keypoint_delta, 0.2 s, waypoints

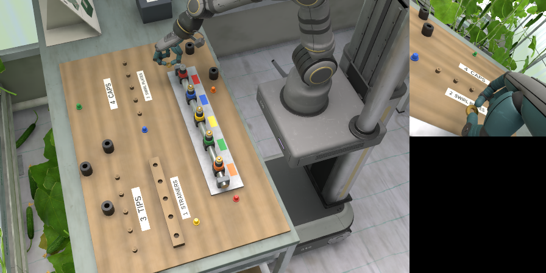R -110 1020 965, 2 99 -12, -100 1 -5, 6, tips 15 25 91, 15 49 92, 5 38 53. Base. Camera 1135, 0 82 57, 100 0 0

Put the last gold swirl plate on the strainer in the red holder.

R538504518497500496509500496t500506497i501494497m500500501 B500500500
